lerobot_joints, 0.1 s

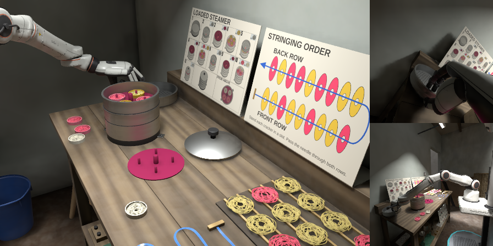R joints -34 66 57 -91 60 94, 856 306 46, 34 -18 -92, 82 -43 39, 27, tips 22 42 177, 33 91 178, 9 91 178, -14 57 94, -30 55 84. Torso joints 527. Base. Camera 97 -898 613, 59 67 -45, 75 -66 -1
{"j1.pos": -33.5, "j2.pos": 65.8, "j3.pos": 56.9, "j4.pos": -91.4, "j5.pos": 60.2, "j6.pos": 93.7, "grip.pos": 20, "thumb_x.pos": 21.7, "thumb_y.pos": 42.3, "thumb_z.pos": 176.7, "index_x.pos": 33.4, "index_y.pos": 90.7, "index_z.pos": 177.9, "middle_x.pos": 8.9, "middle_y.pos": 90.7, "middle_z.pos": 177.5, "ring_x.pos": -13.9, "ring_y.pos": 57.3, "ring_z.pos": 93.7, "little_x.pos": -29.9, "little_y.pos": 55.2, "little_z.pos": 84.2, "t1.pos": 526.9, "forward.pos": 0.0, "left.pos": 0.0, "turn_left.pos": 0.0}

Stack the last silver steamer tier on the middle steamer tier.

{"j1.pos": -33.5, "j2.pos": 66.4, "j3.pos": 56.9, "j4.pos": -91.8, "j5.pos": 60.0, "j6.pos": 94.4, "grip.pos": 20, "thumb_x.pos": 21.6, "thumb_y.pos": 42.4, "thumb_z.pos": 176.7, "index_x.pos": 33.4, "index_y.pos": 90.1, "index_z.pos": 177.9, "middle_x.pos": 8.8, "middle_y.pos": 90.2, "middle_z.pos": 178.0, "ring_x.pos": -13.9, "ring_y.pos": 57.4, "ring_z.pos": 93.6, "little_x.pos": -29.4, "little_y.pos": 55.1, "little_z.pos": 84.3, "t1.pos": 527.0, "forward.pos": 0.1, "left.pos": 0.2, "turn_left.pos": 0.0}
